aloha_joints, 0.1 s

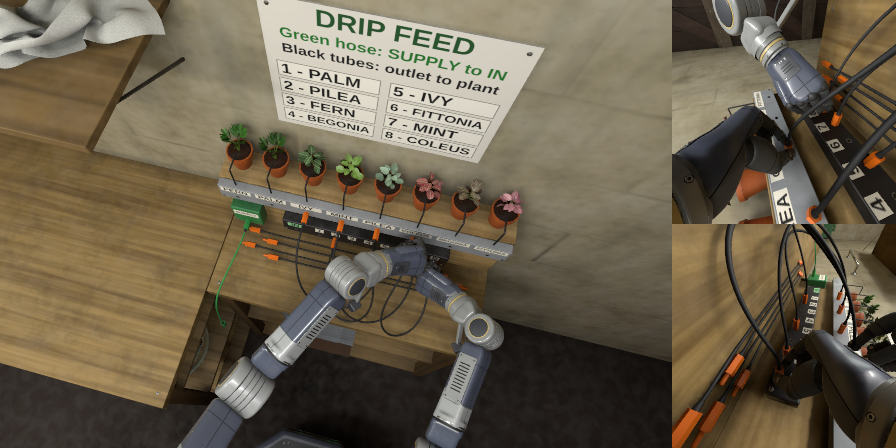R joints 14 51 -5 49 57 -64 -130, 737 -206 847, 81 1 -58, -1 100 1, 0, tips 17 36 123, 17 57 125, 7 45 63, -10 43 56, -22 41 51. L joints -17 70 -21 36 42 -45 -91, 743 -135 958, 81 -6 -58, 7 100 0, 0, tips 18 -38 124, 16 -59 125, 7 -45 62, -10 -43 56, -22 -42 51. Torso joints 497. Base. Camera 345 -47 1985, 36 9 -93, 25 -97 1
[-0.296, 1.227, -0.361, 0.624, 0.740, -0.782, -1.590, 0.00, 0.018, -0.038, 0.124, 0.016, -0.059, 0.125, 0.007, -0.045, 0.062, -0.010, -0.043, 0.056, -0.022, -0.042, 0.051, 0.253, 0.882, -0.080, 0.849, 0.995, -1.121, -2.267, 0.00, 0.017, 0.036, 0.123, 0.017, 0.057, 0.125, 0.007, 0.045, 0.063, -0.010, 0.043, 0.056, -0.022, 0.041, 0.051, 0.497, 0.000, 0.000, 0.000]

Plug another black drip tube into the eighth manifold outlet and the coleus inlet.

[-0.295, 1.218, -0.366, 0.644, 0.718, -0.777, -1.567, 0.00, 0.020, -0.075, 0.103, 0.024, -0.021, 0.103, 0.007, -0.045, 0.062, -0.010, -0.043, 0.055, -0.022, -0.042, 0.051, 0.253, 0.873, -0.080, 0.865, 0.993, -1.115, -2.263, 0.00, 0.021, 0.073, 0.103, 0.024, 0.020, 0.102, 0.007, 0.045, 0.063, -0.011, 0.042, 0.056, -0.022, 0.041, 0.052, 0.497, 0.000, 0.000, 0.001]
